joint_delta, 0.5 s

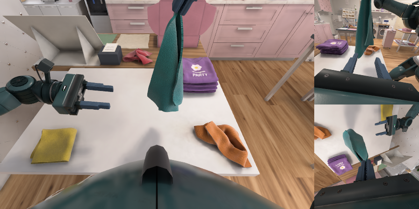R joints 108 29 -56 108 100 -100 -97, 388 -42 1227, 35 37 -86, -11 93 36, 3. L joints 37 71 -48 114 151 -51 -94, 388 145 1002, 4 -99 -17, -99 -1 -17, 50. Torso joints 364. Base. Head 0 49. Camera 107 0 1289, 66 0 -75, 0 -100 0

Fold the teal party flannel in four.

R500500500500500500500503 B500500500
